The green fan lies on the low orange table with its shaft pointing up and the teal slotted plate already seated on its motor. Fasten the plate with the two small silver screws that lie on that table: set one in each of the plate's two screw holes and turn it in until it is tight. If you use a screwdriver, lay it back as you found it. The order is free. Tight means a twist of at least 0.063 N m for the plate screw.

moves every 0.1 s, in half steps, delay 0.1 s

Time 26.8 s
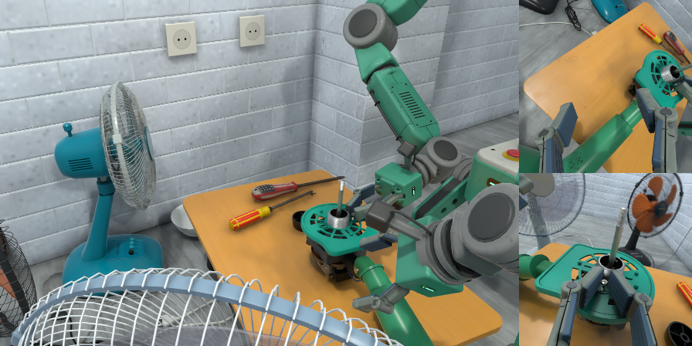C528 R543607416417520447447505585008e565545508 L535597362456570556523448582070e607490343

hold
R502498501500500500510
R502498501500500500508
hold
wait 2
R500496500
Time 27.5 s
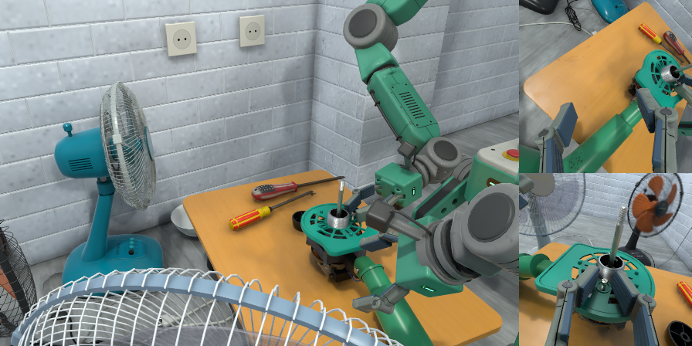C528 R544607416417520447447505585016e565545508 L535597362456570556523448582070e608490343

hold
hold
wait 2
R510490507
R521482513504500500500
R530468517523500497500
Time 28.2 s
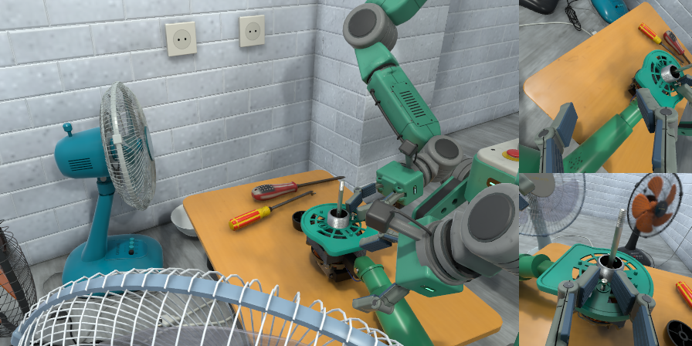C528 R546606417417521448447504585016e565545510 L535597362456570557523448582070e607490343

R531456513544498493500
R529456508565492486500
R524464504578486481508e457458488
R520470500581478478500
R518476499578468474500
